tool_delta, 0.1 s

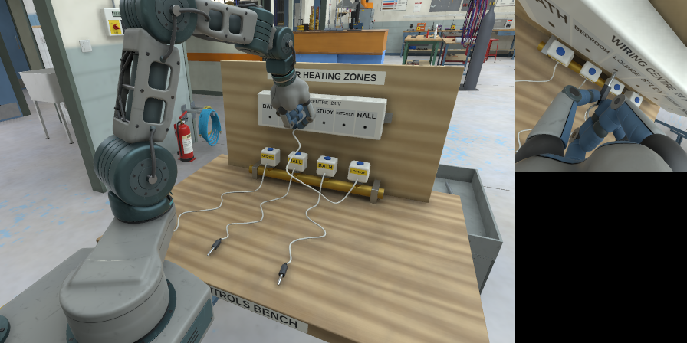R 112 274 849, 29 88 38, 79 0 -61, 3, tips 0 -15 158, -23 0 96, 0 7 152, 16 0 128. Base. Camera 516, -1 45 89, 100 3 0

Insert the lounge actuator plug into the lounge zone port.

R508498504500500500497t500513493i499500502m500480486r502500498 B500500500
